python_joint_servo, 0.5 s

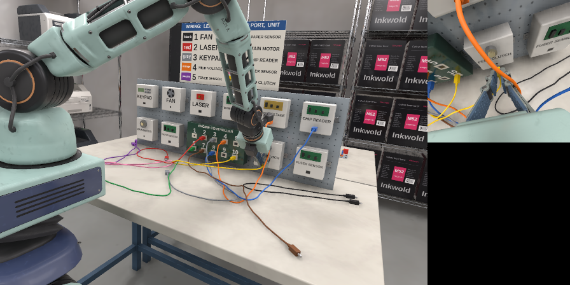R joints 60 53 36 105 -29 -9 -16, 643 -258 78, 73 1 -68, 1 -100 0, 11. Torso joints 417. Base. Camera -257 -544 369, 85 46 -24, 49 -87 7
arm.servo_j([1.050, 0.924, 0.628, 1.828, -0.511, -0.151, -0.277])
arm.gripper.move(0.011)
torso.move(0.417)
base.move(0.000, 0.000, 0.000)

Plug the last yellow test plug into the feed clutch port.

arm.servo_j([1.011, 0.944, 0.616, 1.775, -0.500, -0.129, -0.271])
arm.gripper.move(0.000)
